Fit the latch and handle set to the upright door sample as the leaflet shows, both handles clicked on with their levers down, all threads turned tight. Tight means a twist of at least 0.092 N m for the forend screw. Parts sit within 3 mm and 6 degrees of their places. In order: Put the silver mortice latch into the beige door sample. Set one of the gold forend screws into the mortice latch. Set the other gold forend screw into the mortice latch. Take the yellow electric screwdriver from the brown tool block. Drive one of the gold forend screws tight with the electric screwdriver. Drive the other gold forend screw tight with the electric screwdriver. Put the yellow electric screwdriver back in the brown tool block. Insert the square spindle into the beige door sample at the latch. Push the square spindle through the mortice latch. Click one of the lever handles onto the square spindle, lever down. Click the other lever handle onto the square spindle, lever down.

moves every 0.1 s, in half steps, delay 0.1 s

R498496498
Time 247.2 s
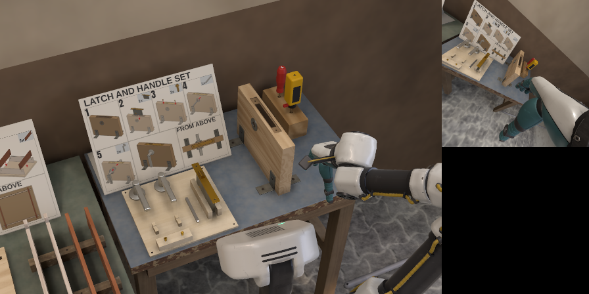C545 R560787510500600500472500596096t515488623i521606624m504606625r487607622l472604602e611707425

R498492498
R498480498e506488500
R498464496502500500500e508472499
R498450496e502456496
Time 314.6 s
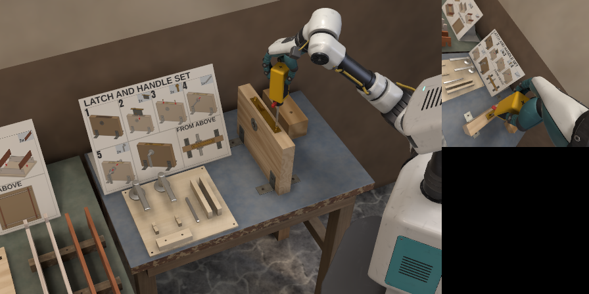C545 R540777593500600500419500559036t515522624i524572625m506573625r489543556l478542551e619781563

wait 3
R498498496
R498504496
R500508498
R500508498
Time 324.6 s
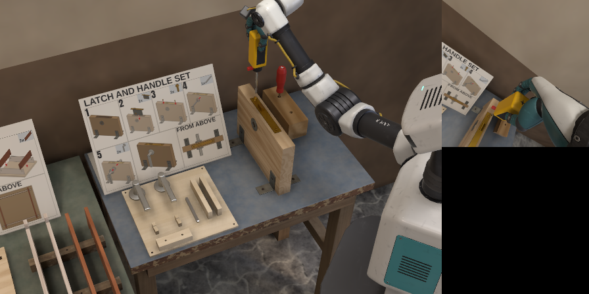C545 R526773626498600499459500591035t517521624i523572625m505572625r489543556l478541551e575774555

R500496496
R500500496
R500502496
R500502496
R500500496t502540484m500481493
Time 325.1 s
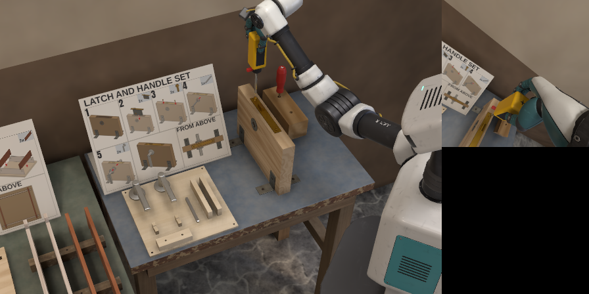C545 R526774626499600499459500591035t517521624i523572625m505572625r489543556l478541551e575775554

R502500496
R502502496
R502502498
R502502498
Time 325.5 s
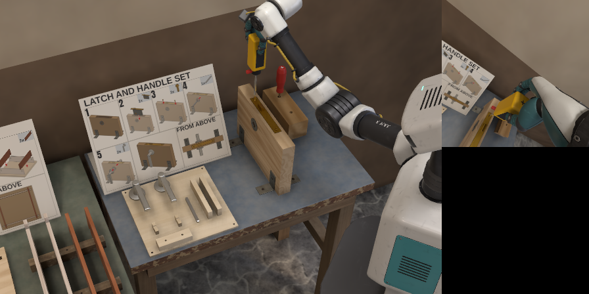C545 R525776626498600499459500591036t516521624i524572625m506572625r489543556l478541551e576776554

R502502496
R502494496
hold
hold
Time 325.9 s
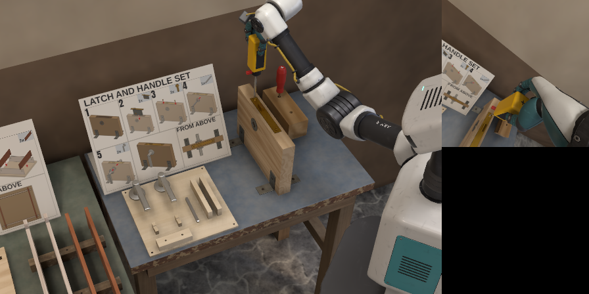C545 R526776626499600499459500591036t516521624i524572625m506572625r489543556l478541551e576776554

hold
hold
Rt504540483
hold
R500498496
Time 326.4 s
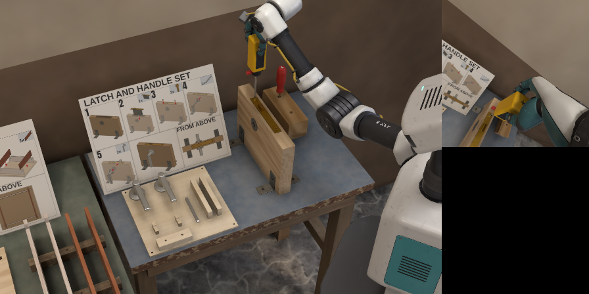C545 R525776626499600499459500591036t516521624i524572625m506572625r489543556l478541551e576776554

R500502496
R502506496
R502510496
R502510496500500498500
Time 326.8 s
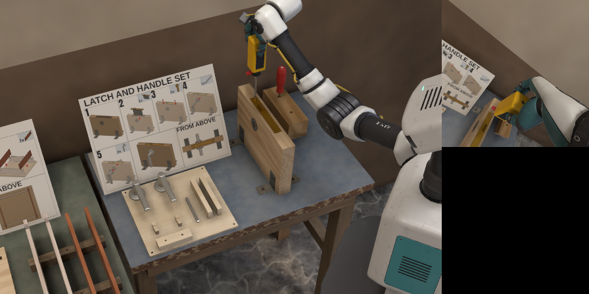C545 R525777626498600500459499591035t516522624i524572625m506572625r489543556l478541551e577777554

hold
R500510498
R500510498t505540484m499481492
hold
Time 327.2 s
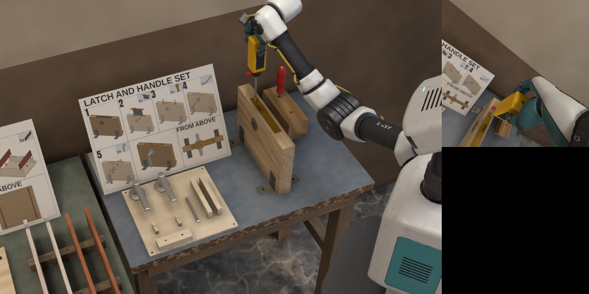C545 R525777626499600500459499591035t516522624i524572625m506572625r489543556l478541551e576777554

R500510496
hold
hold
R502510496498502500500
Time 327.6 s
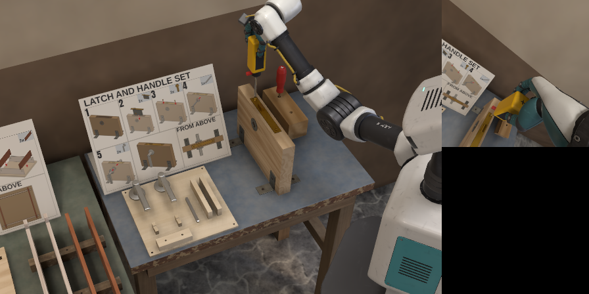C545 R525778626499600500459499591035t517521624i524572625m505572625r489543556l478541551e576777554

hold
R502508498
R502508498500500498500
hold
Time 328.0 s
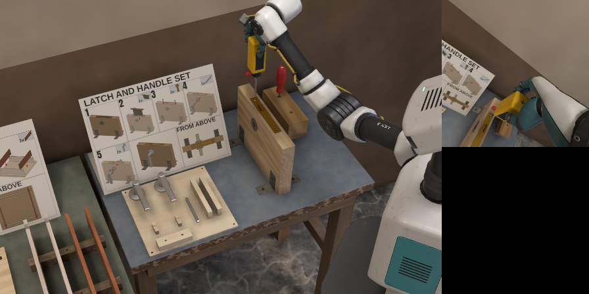C545 R526778626498600500460499592035t517521624i524572625m505572625r489543556l478541551e577777554

R500510496
hold
hold
hold
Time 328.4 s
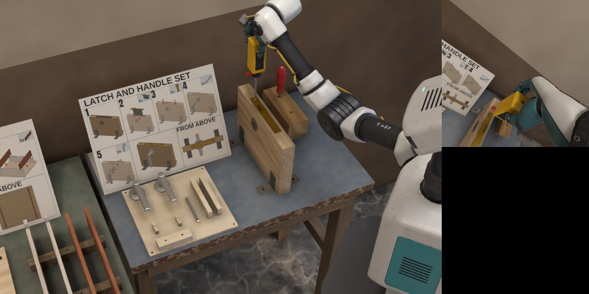C545 R525778626498600500460499592035t517521624i524572625m505572625r489543556l478541551e576777554

hold
R502510496
hold
R502510496498502498500
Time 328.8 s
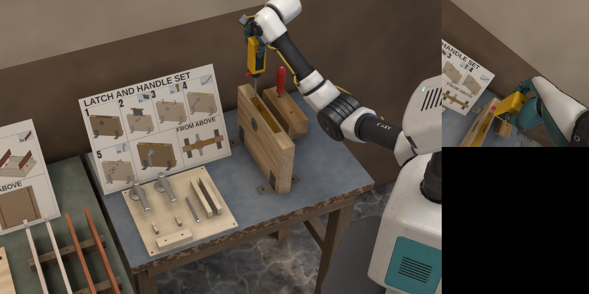C545 R525778626498600500460499592035t517521624i524572625m505572625r489543556l478541551e577777554

hold
hold
hold
R500510496
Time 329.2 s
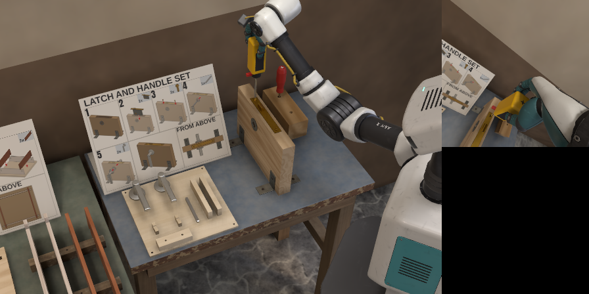C545 R525779626499600500461500592035t517521624i524572625m505572625r489543556l478541551e576777554

hold
hold
hold
R502510498500502500500
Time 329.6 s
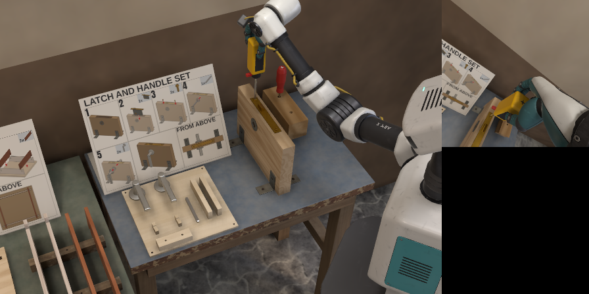C545 R525779626499600500461500592035t517521624i524572625m505572625r489543556l478541551e576777554

hold
R502510496
hold
hold
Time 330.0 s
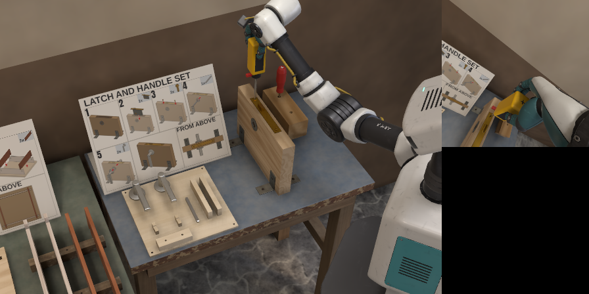C545 R525779626498600500462499592035t517521624i524572625m505572625r489543556l478541551e577778553

R502510496
hold
hold
R502510498
